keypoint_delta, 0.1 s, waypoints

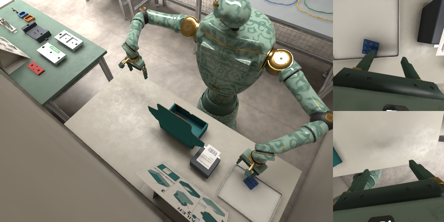R -246 938 805, 0 100 0, -81 0 59, 110. L 315 1030 234, -14 99 -9, -59 -1 81, 74. Base. Camera 1919, -7 87 49, 100 8 0

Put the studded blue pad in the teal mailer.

R500500500 L544508453508501505500499499 B500499500
